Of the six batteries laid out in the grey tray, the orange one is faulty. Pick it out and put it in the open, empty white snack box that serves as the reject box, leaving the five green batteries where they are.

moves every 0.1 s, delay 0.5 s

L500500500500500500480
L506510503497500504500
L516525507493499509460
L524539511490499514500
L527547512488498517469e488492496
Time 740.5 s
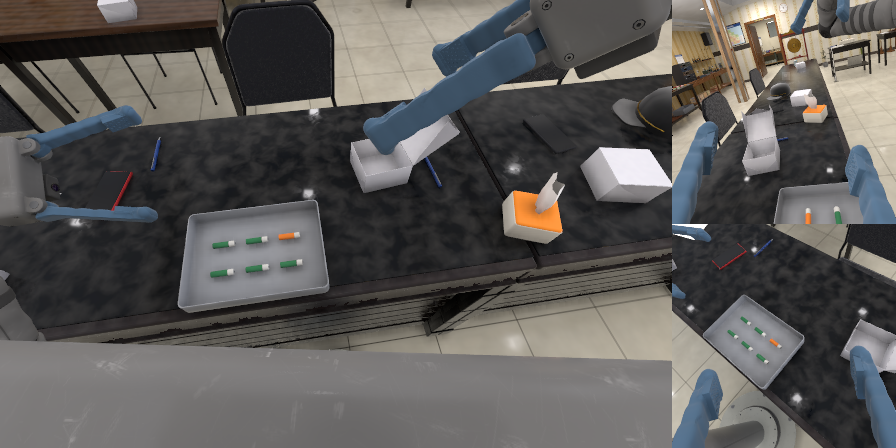C559 R518546315448577536556499583124e616546311 L437572319595509529523539411124e394627245

L527551512487498518500e487491499
L525553512487498519476e486491502
L524554511487498519500e485490506
L523554511487498519492e486489511
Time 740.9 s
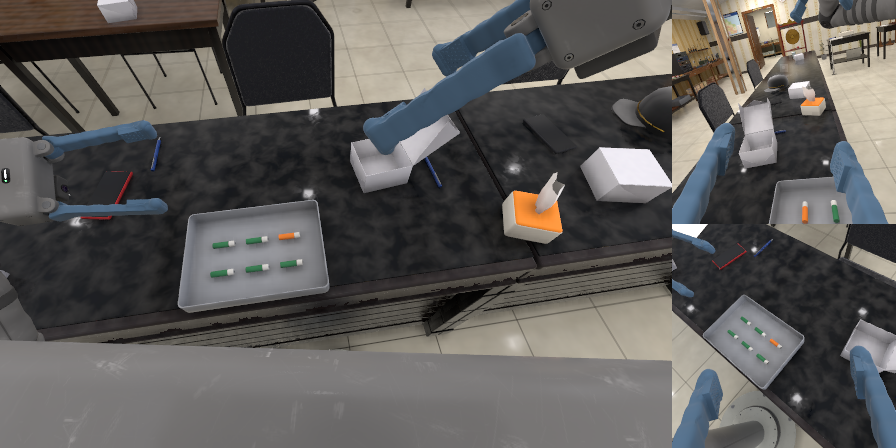C559 R518546315448577536556499583124e616546311 L439575320595513529522537410095e393627245

L522554510487498519500e487489516
L522554510487498519500e489490520
L522554509487498519500e492491525
L522553509487498519500e495492530
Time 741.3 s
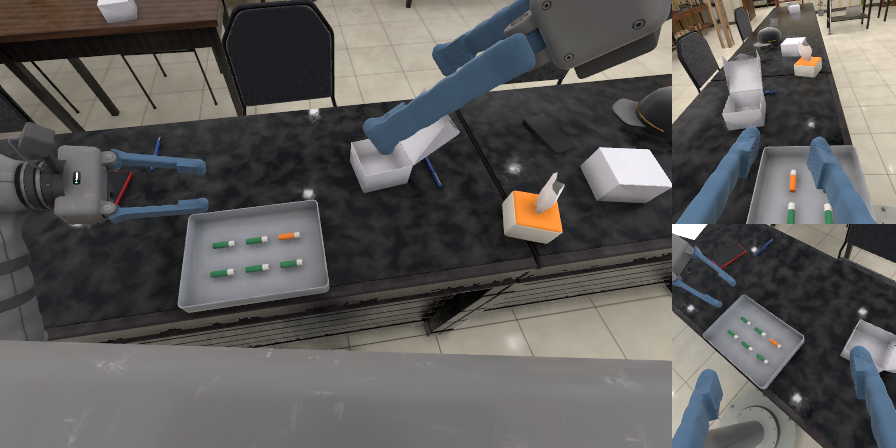C559 R518546315448577536556499583124e616546311 L449594324589538526517527405044e389624244

L523553509487498519500e500493535
L524552508487498519500e505495539
L520541506490498515500
L512524503494498510500
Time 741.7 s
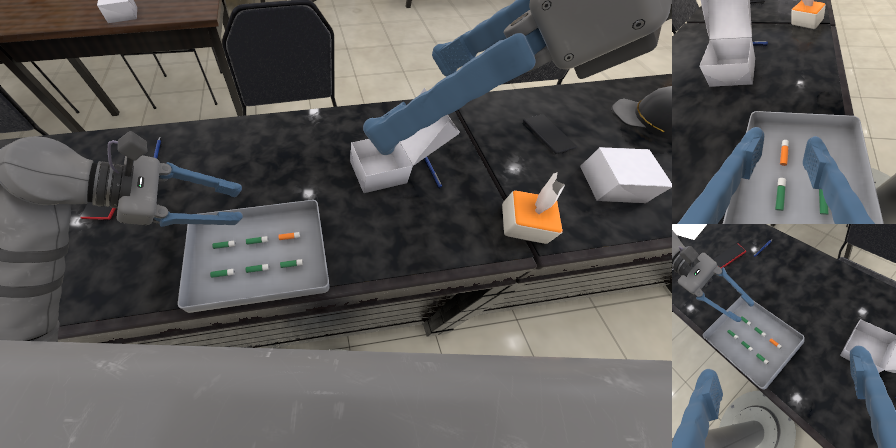C559 R518546315448577536556499583124e616546311 L456612328578559520514515402040e384621248

L505510501
hold
hold
hold
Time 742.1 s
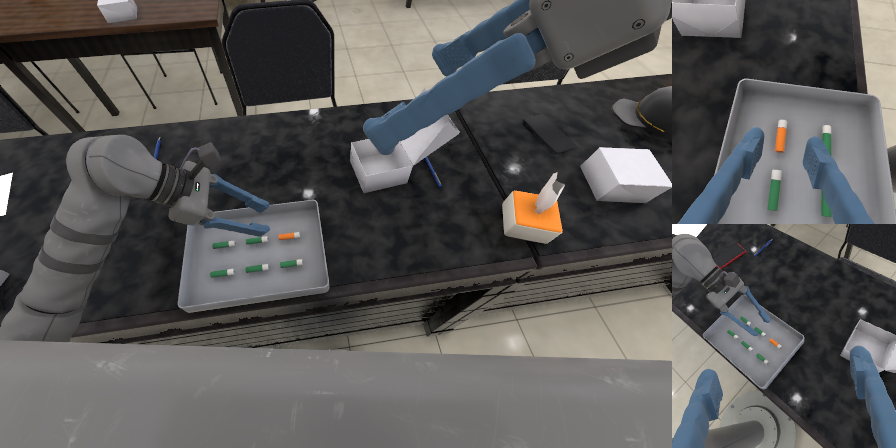C559 R518546315448577536556499583124e616546311 L463627330566575512513504401040e384619259

L512513502500500499492
L522526505e513510501
L525533505e512509501
L520530504e509506499
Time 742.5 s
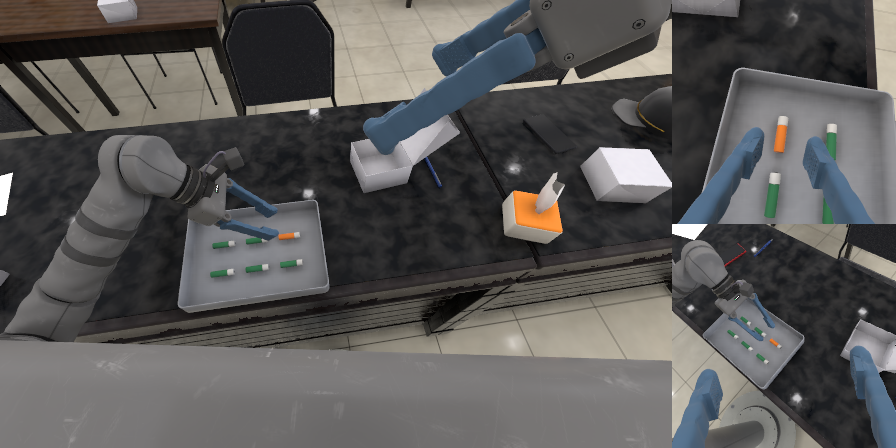C559 R518546315448577536556499583124e616546311 L466633331559581509515500401040e385618264

L513524502
L508518501
L505513501
L503509501500500500500
hold
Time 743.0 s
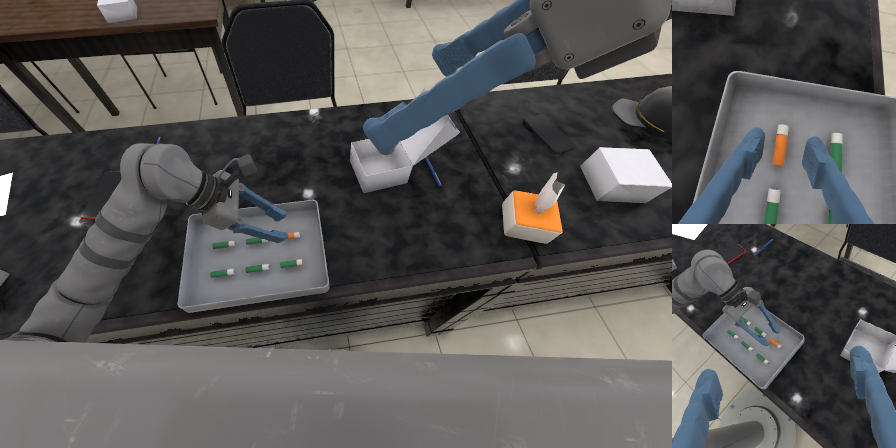C559 R518546315448577536556499583124e616546311 L472640332559580508514500401032e388620264

L500503500
hold
hold
L500500500
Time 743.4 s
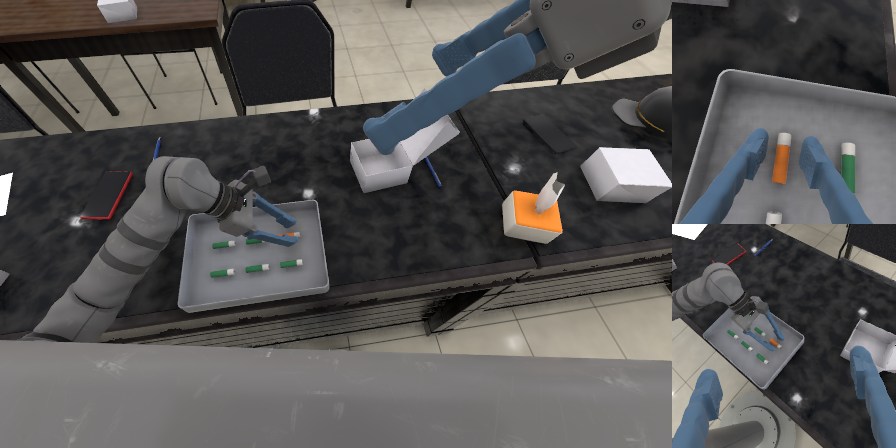C559 R518546315448577536556499583124e616546311 L475646333559580509515500401032e390622263

hold
L500500500500500500468
hold
hold
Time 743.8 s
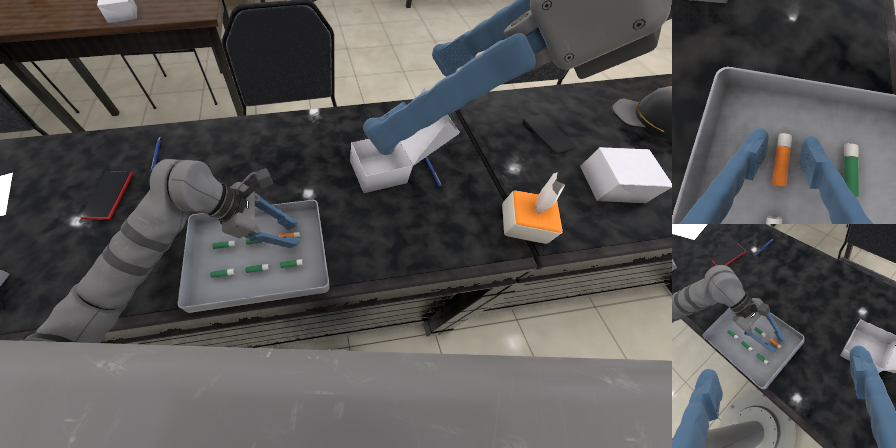C559 R518546315448577536556499583124e616546311 L475648333559580509515500401032e391622263

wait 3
L502489501
L504468504500499500500
L510451510
L518445517500498500500e503482549
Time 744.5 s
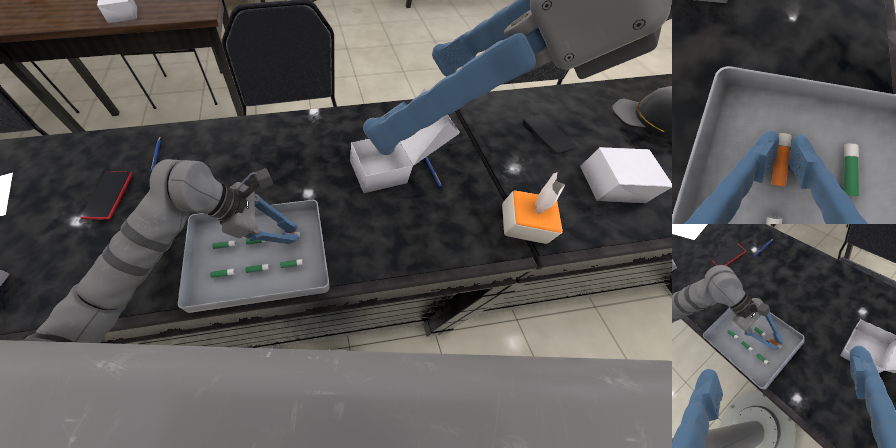C559 R518546315448577536556499583124e616546311 L475648333559580509515500401011e391622263

L527450526499498500500e512480557
L535458533500497500500e517477561
L541467539500497499500e525478559
L545475542500497499500e528477556
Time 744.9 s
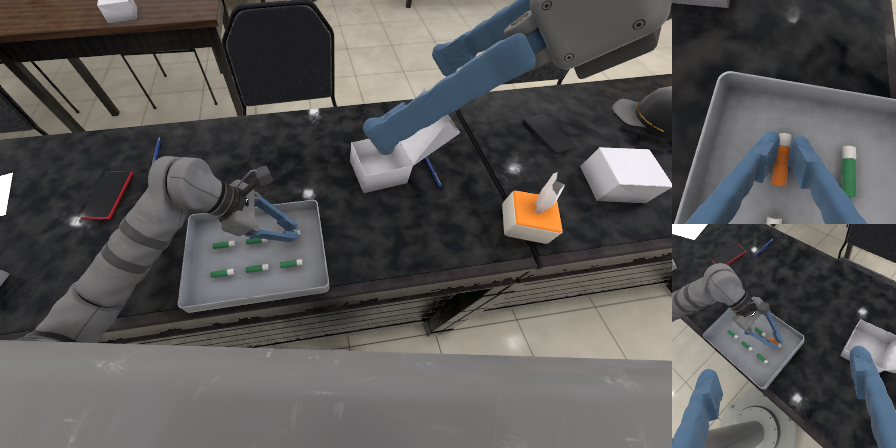C559 R518546315448577536556499583124e616546311 L476644333559580509515500401010e390621265

L547482544500497499500e533479551
L548487545501497500500e534477547
L548491546501496500500e539480542
L549494547501496500500e540479538
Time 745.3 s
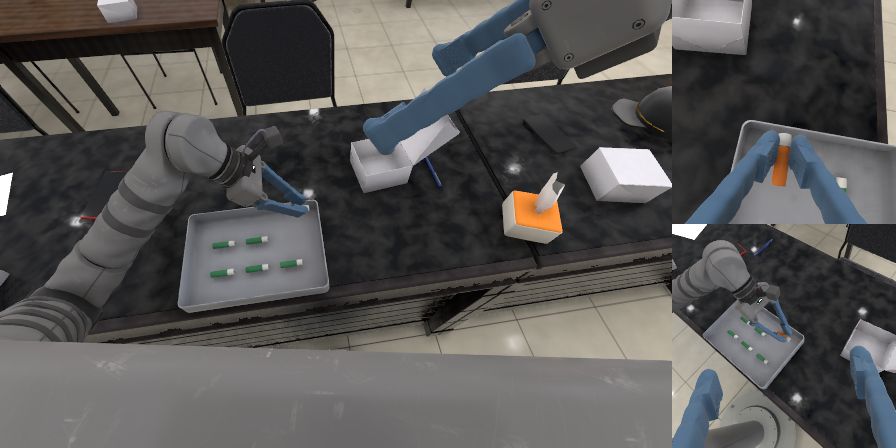C559 R518546315448577536556499583124e616546311 L483628341558581510517500402010e393615283

L549498547501496499500e542480534
L549502547501496499500e544481530
L548507546501496499500e543480527
L548512546501496500500
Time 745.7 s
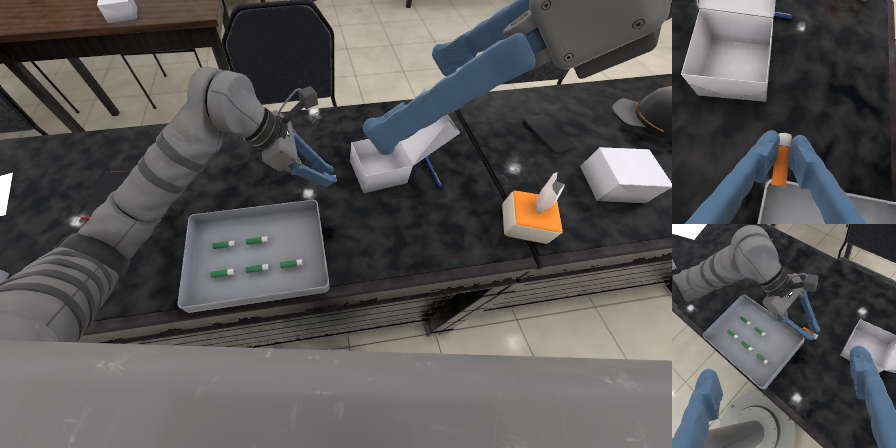C559 R518546315448577536556499583124e616546311 L499621355558580511520499402010e403607301

L539512538
L525509524
hold
hold
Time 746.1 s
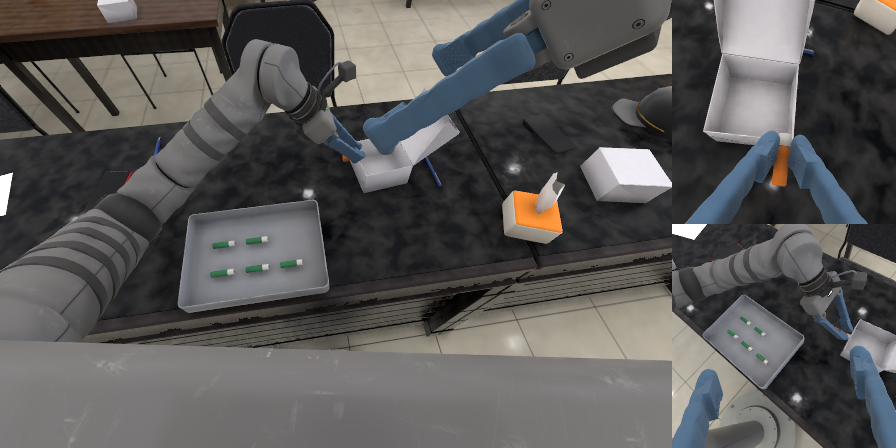C559 R518546315448577536556499583124e616546311 L513620368558581513524499403010e417600313

hold
hold
L507521502501500499500
L512541504
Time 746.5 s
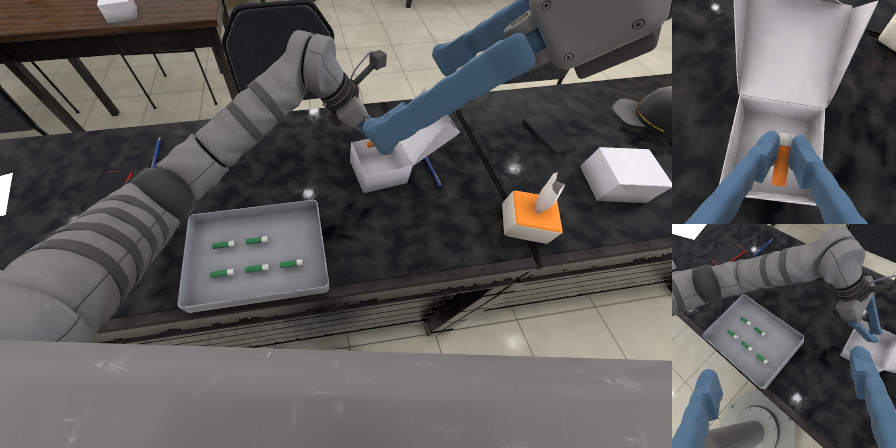C559 R518546315448577536556499583124e616546311 L528623383557581515527499404010e431594320

L514553504
L512550504
L508541502
L505531501
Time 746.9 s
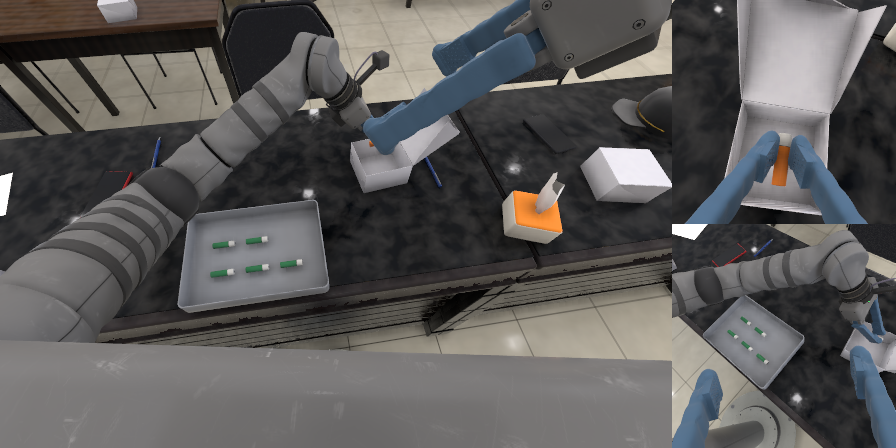C559 R518546315448577536556499583124e616546311 L529623384557580516527500404010e432594320

L503522501
L501515501
L501510501
L500507500
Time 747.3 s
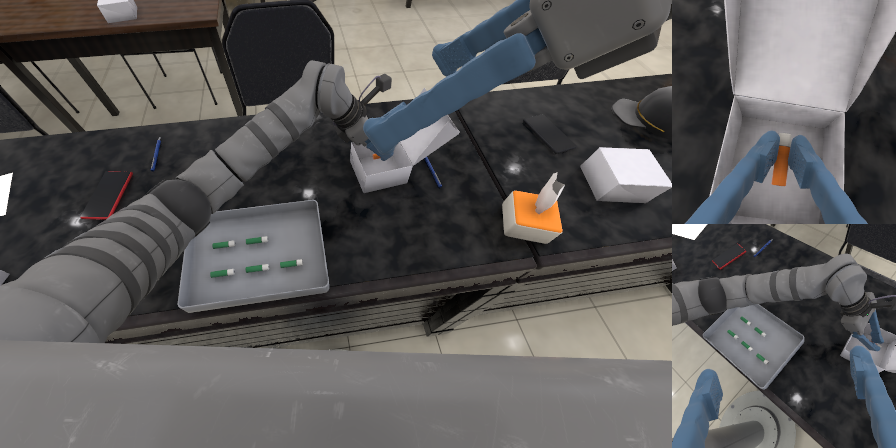C559 R518546315448577536556499583124e616546311 L533637385558580516527500404010e436600317

hold
L500502500
hold
hold
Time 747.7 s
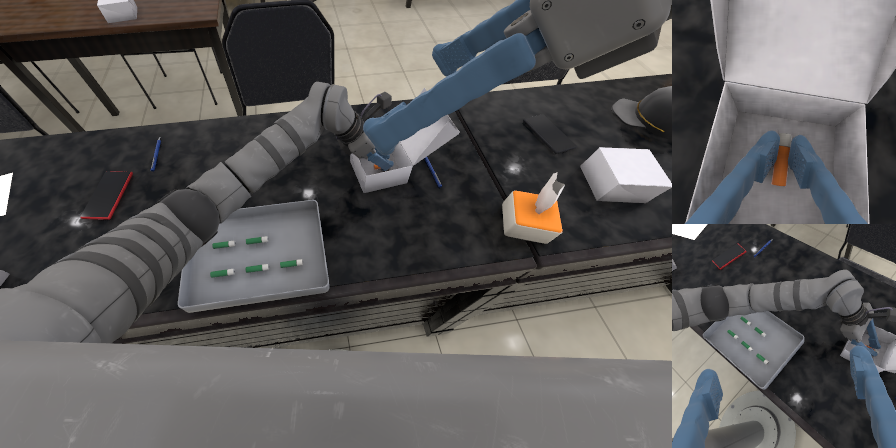C559 R518546315448577536556499583124e616546311 L534646386558580517527500404010e439603315

L500500500500500500521
hold
hold
hold
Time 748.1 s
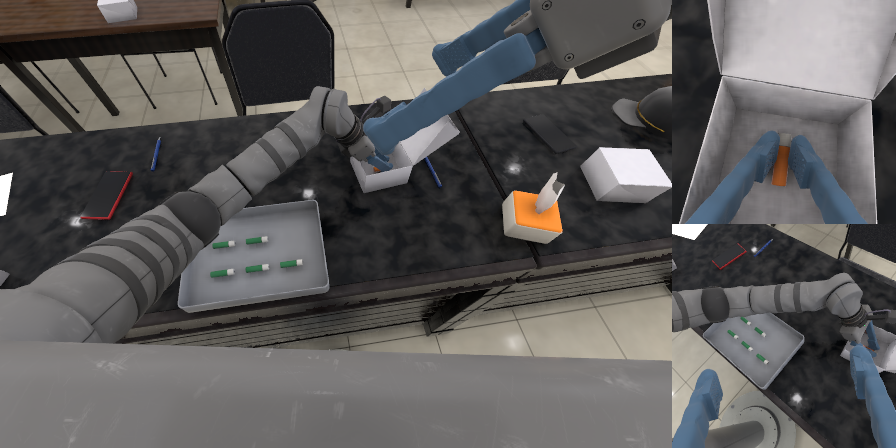C559 R518546315448577536556499583124e616546311 L534648386558580517527500404010e439603314

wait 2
L498489499e499499501
L494470498500500501500e492492506
L490452497e485485510
L486443496e481479513
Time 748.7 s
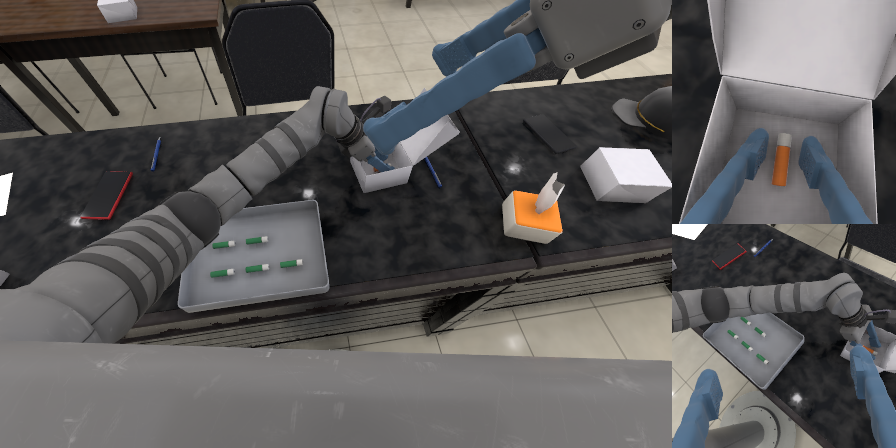C559 R518546315448577536556499583124e616546311 L534648386558580517527500404031e439603315

L484441495500501500538e480477514
L483440495e480475514
L481439494499501500500e480473513
L479440494
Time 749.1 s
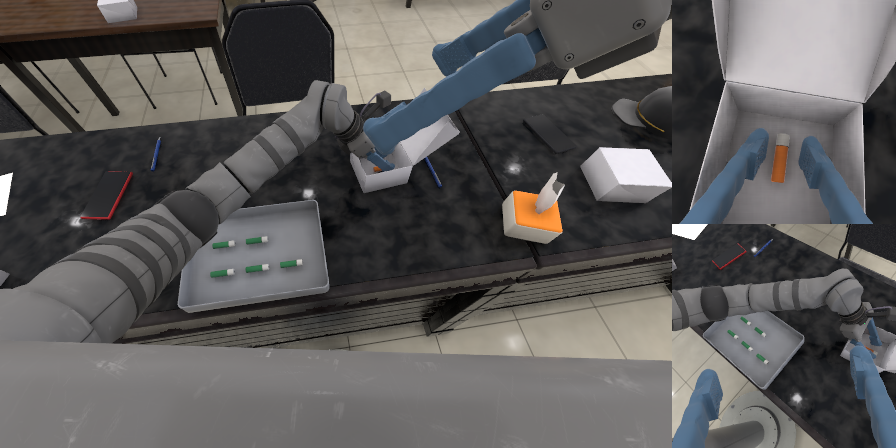C559 R518546315448577536556499583124e616546311 L534645385558580517527500404031e438603315

L482451494
L488470496
hold
L498496499
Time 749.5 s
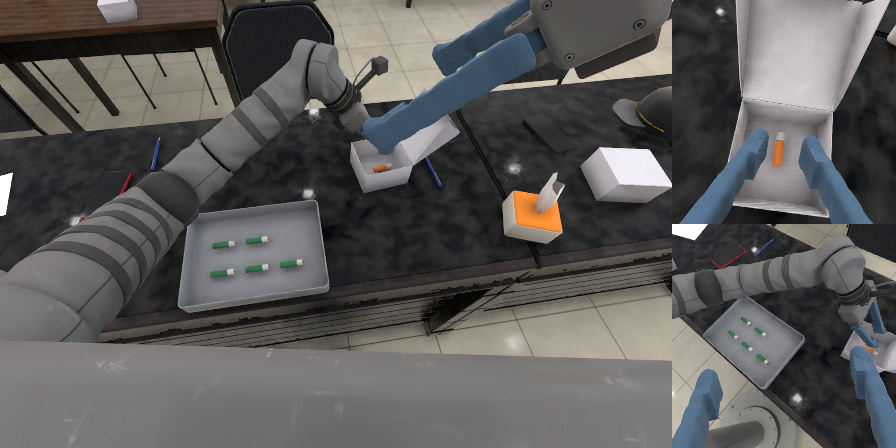C559 R518546315448577536556499583124e616546311 L528623384558580517527501404032e431596319

hold
hold
hold
hold
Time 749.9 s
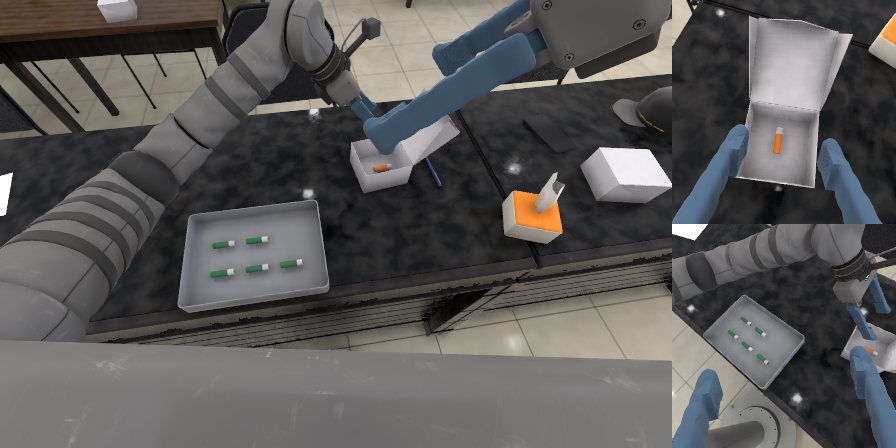C559 R518546315448577536556499583124e616546311 L523609382557580517527501404069e425588322

hold
hold
hold
hold
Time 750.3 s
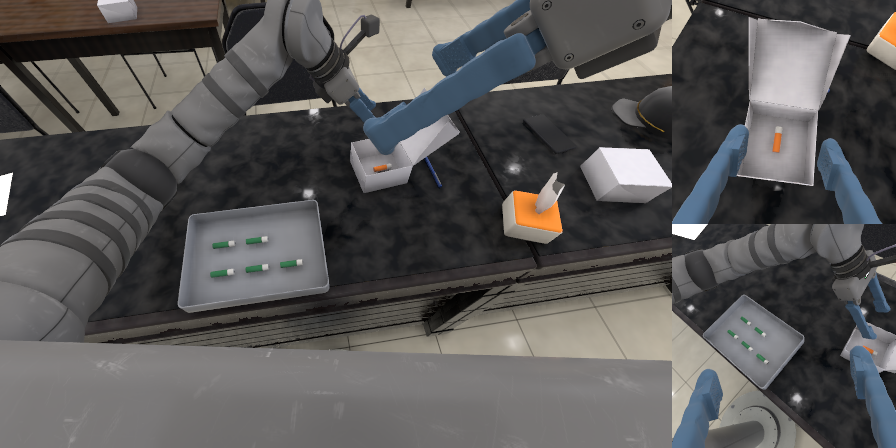C559 R518546315448577536556499583124e616546311 L522608382558580516527500404069e425587323

hold
hold
hold
hold
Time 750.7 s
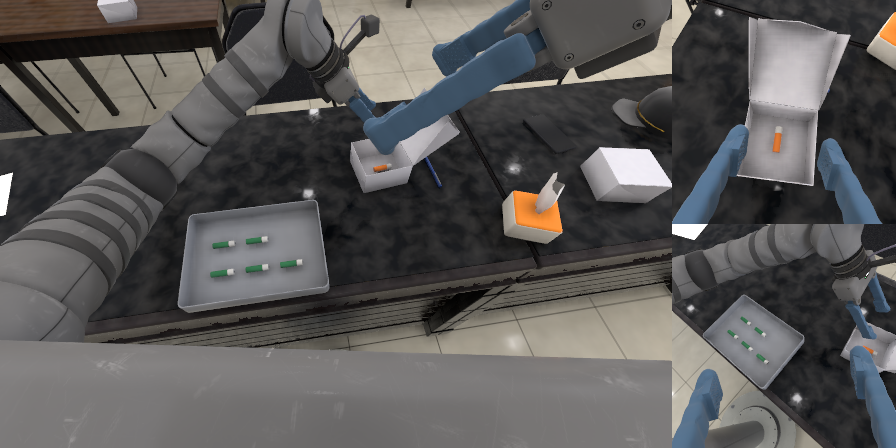C559 R518546315448577536556499583124e616546311 L522608382558580516527500404069e425587323

hold
hold
hold
hold
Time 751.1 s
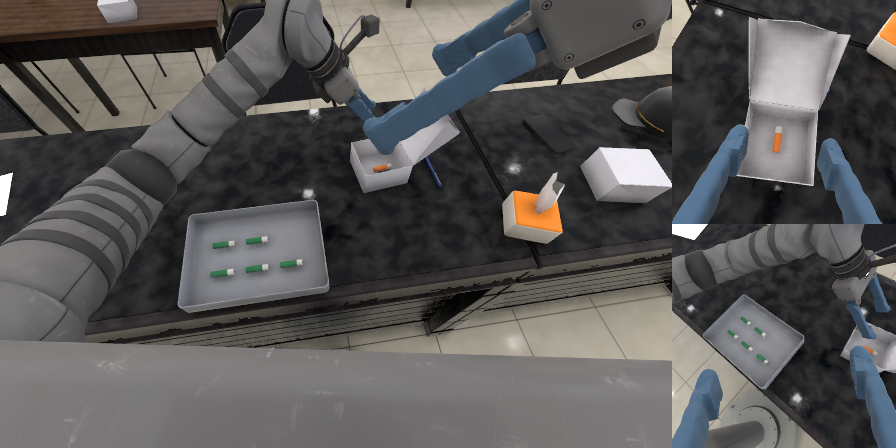C559 R518546315448577536556499583124e616546311 L522608382558580516527500404069e425587323

done
